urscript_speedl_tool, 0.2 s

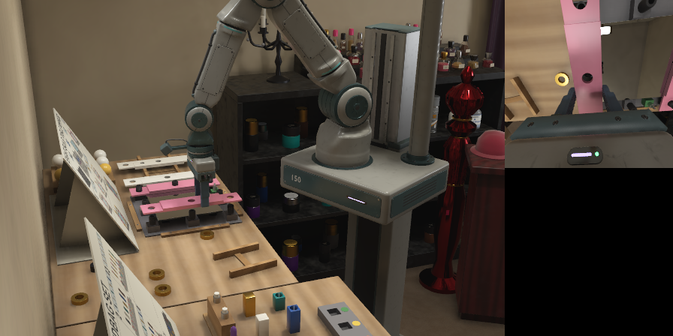R -132 681 1504, 0 100 0, -32 0 95, 49. Base. Camera 760, 0 37 93, 100 0 0

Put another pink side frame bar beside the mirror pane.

speedl(in_tool([0.001, 0.005, 0.052, 0.00, 0.00, 0.00]), a=5)
rq_move(165)
set_base([0.000, 0.000, 0.00])
